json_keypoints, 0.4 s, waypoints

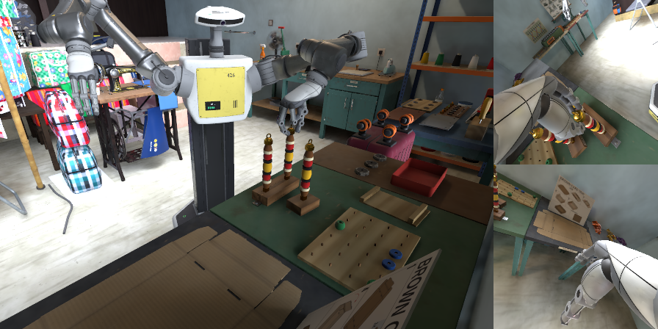R 424 -473 1079, 0 0 -100, 100 0 0, 104, tips 9 -10 133, 25 112 135, 7 113 135, -11 113 131. L 612 85 1007, -1 2 -100, -12 99 2, 25, tips 15 -29 134, 25 -70 136, 7 -71 135, -11 -47 60. Base. Camera 1363 -344 1305, -84 32 -44, 35 94 1
{"right": {"points": [424.0, -472.9, 1198.7, 361.8, -472.5, 1078.9, 485.5, -472.5, 1078.6], "thumb": [8.8, -10.0, 133.1], "index": [24.9, 112.3, 134.9], "middle": [6.5, 112.7, 135.3], "ring": [-11.4, 113.1, 131.3]}, "left": {"points": [613.1, 83.1, 1127.2, 609.9, 107.4, 1007.6, 615.1, 62.5, 1006.8], "thumb": [15.0, -28.8, 134.1], "index": [25.5, -69.6, 135.7], "middle": [6.7, -70.7, 135.0], "ring": [-10.7, -47.0, 60.0]}, "base": [0.0, 0.0, 0.000]}

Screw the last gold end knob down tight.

{"right": {"points": [424.3, -472.8, 1198.8, 361.9, -472.6, 1079.0, 485.6, -472.6, 1078.5], "thumb": [8.8, -9.9, 133.1]}, "left": {"points": [611.1, 84.1, 1127.7, 593.7, 99.8, 1007.7, 629.8, 68.9, 1007.8], "thumb": [15.2, -28.2, 134.2], "index": [25.5, -72.6, 135.7], "middle": [6.7, -72.6, 135.0], "ring": [-10.6, -45.6, 66.7]}, "base": [0.1, 0.0, 0.000]}
